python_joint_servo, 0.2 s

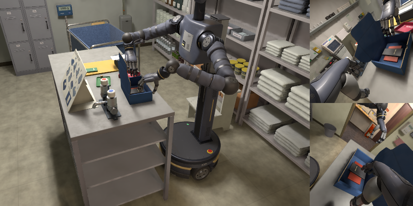R joints 60 37 -58 105 86 -73 -26, 479 -53 973, 0 2 -100, 9 100 2, 91, tips 15 -6 124, 22 100 125, 4 100 126, -12 100 122, -27 99 105. L joints 27 69 -22 119 78 -57 -1, 498 273 1006, 14 -11 -98, -78 59 -18, 52, tips 15 -13 124, 21 -80 126, 3 -81 125, -13 -81 122, -27 -83 109. Torso joints 708. Base. Camera 942 1463 1748, -32 -77 -55, -93 37 2
right.servo_j([1.048, 0.637, -1.018, 1.837, 1.496, -1.275, -0.449])
right.gripper.move(0.091)
right.move_thumb(0.015, -0.006, 0.124)
right.move_index(0.022, 0.100, 0.125)
right.move_middle(0.004, 0.100, 0.126)
right.move_ring(-0.012, 0.100, 0.122)
right.move_little(-0.027, 0.099, 0.105)
left.servo_j([0.468, 1.204, -0.377, 2.083, 1.353, -1.003, -0.016])
left.gripper.move(0.052)
left.move_thumb(0.015, -0.013, 0.124)
left.move_index(0.021, -0.080, 0.126)
left.move_middle(0.003, -0.081, 0.125)
left.move_ring(-0.013, -0.081, 0.122)
left.move_little(-0.027, -0.083, 0.109)
torso.move(0.708)
base.move(0.000, 0.000, 0.000)

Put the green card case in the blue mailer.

right.servo_j([0.992, 0.799, -0.961, 1.925, 1.504, -1.243, -0.404])
right.gripper.move(0.096)
right.move_thumb(0.015, -0.011, 0.123)
right.move_index(0.021, 0.105, 0.124)
right.move_middle(0.004, 0.106, 0.126)
right.move_ring(-0.012, 0.106, 0.122)
right.move_little(-0.028, 0.104, 0.102)
left.servo_j([0.467, 1.204, -0.376, 2.084, 1.353, -1.003, -0.015])
left.move_middle(0.004, -0.081, 0.125)
